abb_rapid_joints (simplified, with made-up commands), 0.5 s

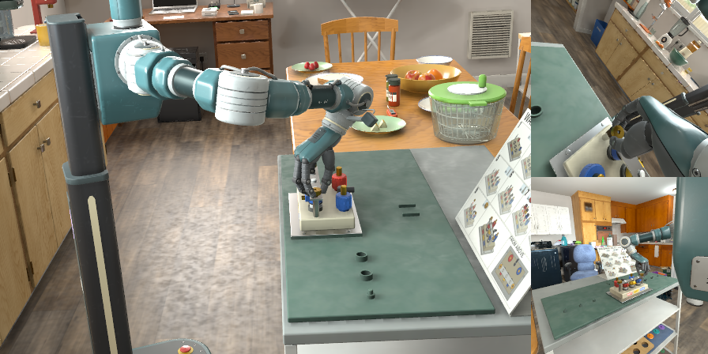R joints 90 73 -101 99 101 -113 -158, 365 -394 918, 0 0 -100, -100 -10 0, 16, tips 15 30 124, 24 60 125, 7 63 126, -10 40 65, -21 39 58. Torso joints 684. Base. Camera -216 -1800 1548, 29 88 -36, 94 -33 -5
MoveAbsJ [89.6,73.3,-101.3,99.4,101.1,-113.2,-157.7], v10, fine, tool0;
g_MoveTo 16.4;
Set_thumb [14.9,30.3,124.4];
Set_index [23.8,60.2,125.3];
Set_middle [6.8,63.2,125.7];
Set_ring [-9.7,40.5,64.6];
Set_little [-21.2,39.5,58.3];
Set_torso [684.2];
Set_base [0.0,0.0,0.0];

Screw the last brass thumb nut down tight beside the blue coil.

MoveAbsJ [84.5,83.4,-95.6,93.0,122.3,-94.6,-114.8], v100, fine, tool0;
g_MoveTo 0.6;
Set_thumb [16.3,46.1,119.3];
Set_index [22.3,52.1,122.1];
Set_middle [5.8,52.2,121.7];
Set_ring [-9.6,40.2,59.0];
Set_little [-20.4,39.4,54.7];
Set_base [-0.1,-0.1,0.0];
